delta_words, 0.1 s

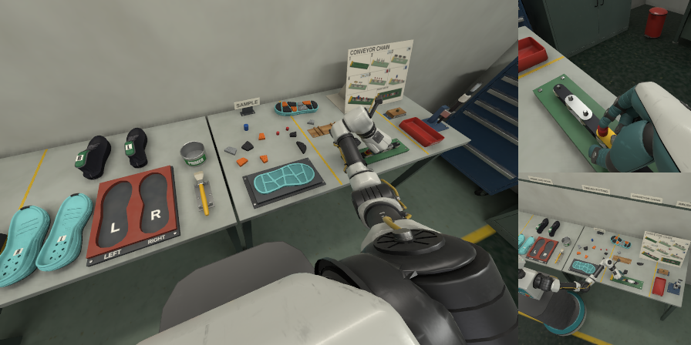R 508 536 529, 36 82 45, 76 2 -65, 13, tips 15 26 125, 16 66 125, 7 43 74, -10 40 66, -21 39 59. Base. Camera 602, 1 82 57, 100 -1 0

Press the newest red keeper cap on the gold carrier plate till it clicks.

R left 2 down 17 near 1 tipleft 2 open 1t500500500i499500500m500500500r500500500l500500500 B500500500
